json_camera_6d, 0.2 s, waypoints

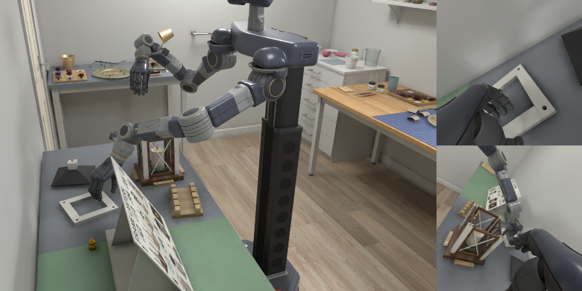R -321 -235 1697, -2 98 21, 2 22 -98, 96, tips 15 -10 124, 21 104 125, 4 104 125, -12 104 122, -27 101 104. L -409 169 1416, -2 91 42, 79 -25 56, 45, tips 15 -17 125, 21 -76 125, 4 -76 125, -12 -77 122, -27 -79 109. Base. Camera 1647, 2 -91 -42
{"right": {"position": [-0.321, -0.235, 1.697], "rotation": [1.000, 0.016, 0.027, 0.023, 0.215, -0.976], "gripper": 0.096, "thumb": [0.015, -0.010, 0.124], "index": [0.021, 0.104, 0.125], "middle": [0.004, 0.104, 0.125], "ring": [-0.012, 0.104, 0.122], "little": [-0.027, 0.101, 0.104]}, "left": {"position": [-0.409, 0.169, 1.416], "rotation": [-0.612, -0.343, 0.713, 0.791, -0.245, 0.561], "gripper": 0.045, "thumb": [0.015, -0.017, 0.125], "index": [0.021, -0.076, 0.125], "middle": [0.004, -0.076, 0.125], "ring": [-0.012, -0.077, 0.122], "little": [-0.027, -0.079, 0.109]}, "base": [0.000, 0.000, 0.000]}

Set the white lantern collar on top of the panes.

{"right": {"position": [-0.321, -0.235, 1.697], "rotation": [1.000, 0.016, 0.027, 0.023, 0.216, -0.976], "gripper": 0.095, "thumb": [0.015, -0.009, 0.124], "index": [0.021, 0.103, 0.125], "middle": [0.004, 0.104, 0.125], "ring": [-0.012, 0.105, 0.122], "little": [-0.028, 0.103, 0.103]}, "left": {"position": [-0.409, 0.186, 1.424], "rotation": [-0.611, -0.344, 0.713, 0.791, -0.244, 0.561], "gripper": 0.044, "thumb": [0.015, -0.017, 0.125], "index": [0.021, -0.076, 0.125], "middle": [0.004, -0.076, 0.125], "ring": [-0.012, -0.077, 0.122], "little": [-0.027, -0.079, 0.109]}, "base": [0.000, 0.000, 0.000]}
